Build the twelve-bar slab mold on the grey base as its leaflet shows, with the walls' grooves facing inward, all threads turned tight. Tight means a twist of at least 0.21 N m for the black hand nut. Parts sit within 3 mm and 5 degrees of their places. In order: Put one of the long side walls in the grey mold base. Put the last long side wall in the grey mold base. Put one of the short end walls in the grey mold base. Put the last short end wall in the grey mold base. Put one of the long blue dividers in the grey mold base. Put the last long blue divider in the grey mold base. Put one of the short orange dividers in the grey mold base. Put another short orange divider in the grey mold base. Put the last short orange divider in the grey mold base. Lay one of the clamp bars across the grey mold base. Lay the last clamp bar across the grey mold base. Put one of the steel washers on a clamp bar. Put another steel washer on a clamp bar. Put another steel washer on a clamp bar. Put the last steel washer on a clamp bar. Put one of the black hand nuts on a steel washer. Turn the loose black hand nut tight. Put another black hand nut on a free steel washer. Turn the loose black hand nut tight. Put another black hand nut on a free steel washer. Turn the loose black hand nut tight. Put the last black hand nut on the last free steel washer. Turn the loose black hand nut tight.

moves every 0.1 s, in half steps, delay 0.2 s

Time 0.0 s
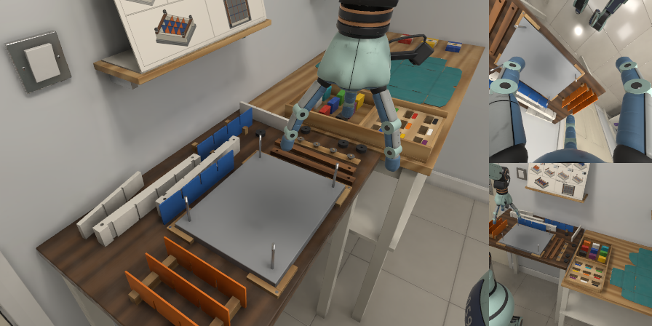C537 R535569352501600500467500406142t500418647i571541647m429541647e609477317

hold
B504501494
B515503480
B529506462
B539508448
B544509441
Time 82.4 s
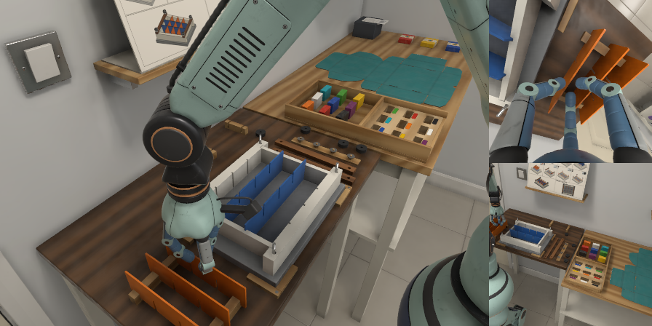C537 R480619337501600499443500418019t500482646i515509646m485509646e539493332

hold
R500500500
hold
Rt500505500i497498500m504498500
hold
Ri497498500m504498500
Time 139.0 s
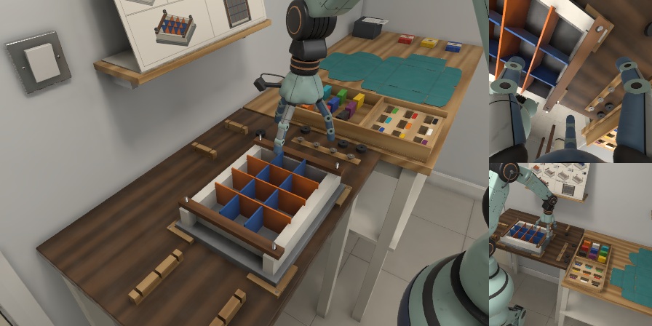C537 R528608414496600494556507582142t500419647i570541647m430540647e563490359

R508496506500502500500t500507499i492495499m509495499
R515504511t500506500i491494500m510494500
R520510514501504498500t500505500i490494500m511494500
R523514517501506498500t500505500i489494500m511494500
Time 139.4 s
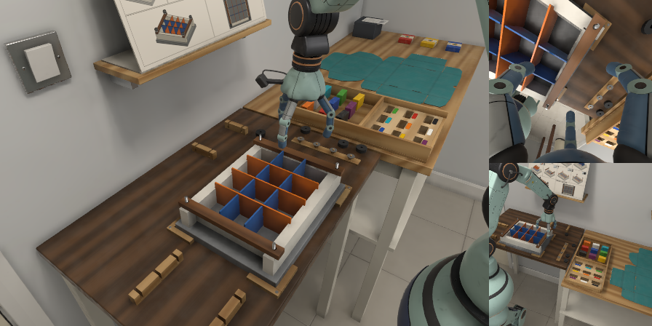C537 R530606415496600495557507582116t500433646i557533647m443533646e563489358

R525516518501506498500t500507500i490494500m510494500
R526518519503504499500t500508500i490494500m511494500
R526518519503504499500t500509500i490494497m511494496
R525516518501506498500t500509500i490494494m510494493
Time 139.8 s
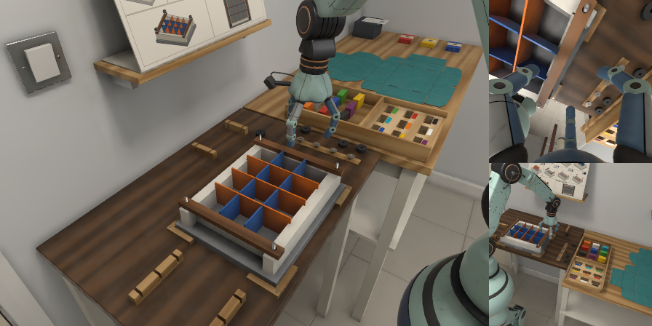C537 R535609419497600495560506580093t500440647i545526647m456526646e564491361

R526516519501506498500t500509500i490494490m512493487
R526518519503506499500t500508500i489494488m510494489
R526518519503506499500t500512494i490494492m509494493
R526516519501504498500t500512490i490495495m509495497
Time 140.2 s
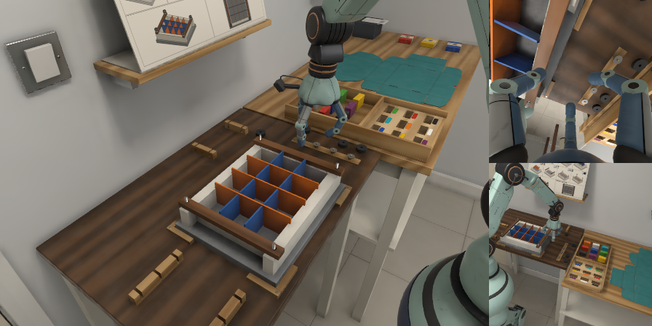C537 R541613423497600496563505577064t500451647i532518639m470517637e565492364

R526516519501504498500t500512488i492495499m505497500
R526516519503506499500t500512491i495497500m505497500
R526516519503506499500t500509495i497498500
R526518519501506498500t500507498
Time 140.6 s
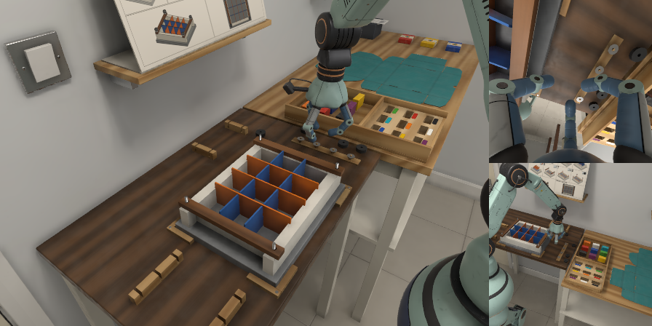C537 R546617427498600497566503575039t500466636i521512633m479512633e566494368

R524518520503506499500t500505499
R526518521503506499500t500505500
R527516517501506498500
R525518516501504498500t500502500
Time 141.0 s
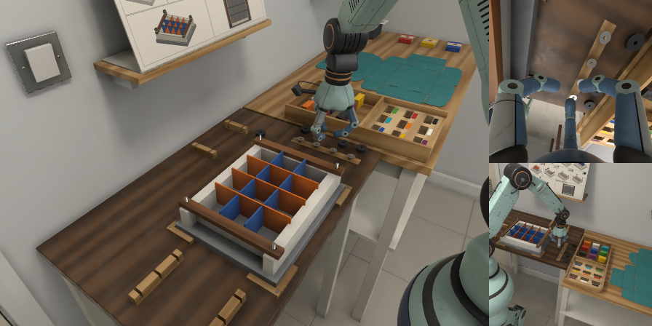C537 R552621432498600499570502572030t500475633i520511633m481511633e567496372

R522520515503504499500
R515520511
R511520510501502498500
R506520505
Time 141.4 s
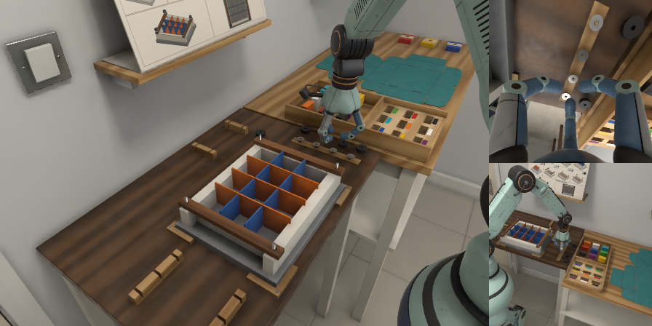C537 R557625435499600500572501569028t500478633i520511633m481511633e569499376

R503518504
R502514501
R500510500
R500506500
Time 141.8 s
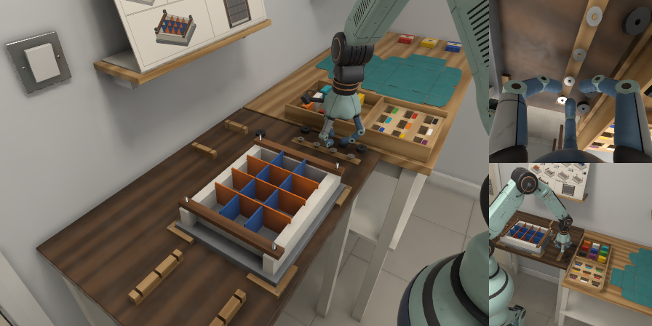C537 R559629436500600500572500569028t500478633i520511633m481511633e569501379

hold
hold
R501512498
R500526496
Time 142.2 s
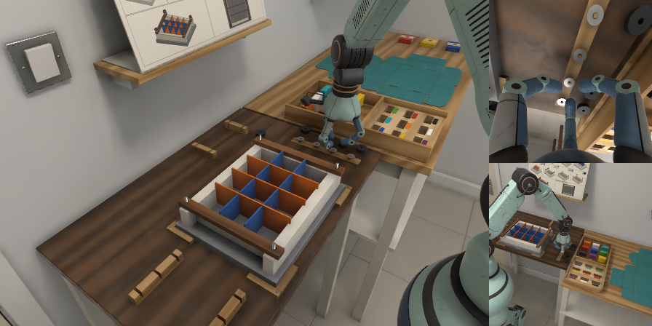C537 R559630436500600500572500569028t500478633i520511633m481511633e569502380

R499530497
R498522499
R500512500
R500504500
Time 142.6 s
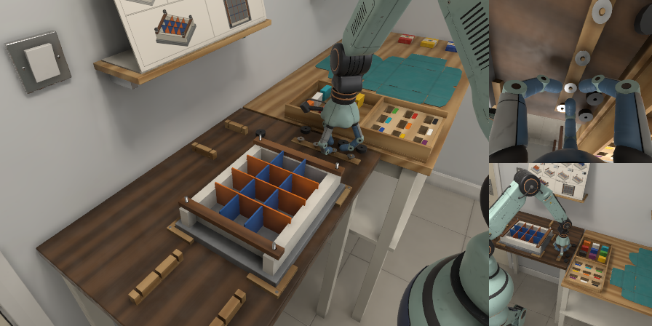C537 R559635436500600500572500569028t500478633i520511633m481511633e568504382

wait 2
Rt500504500i495497500m505498500
hold
Rt500504500m505497500
Rt500504500i495497500m505497500
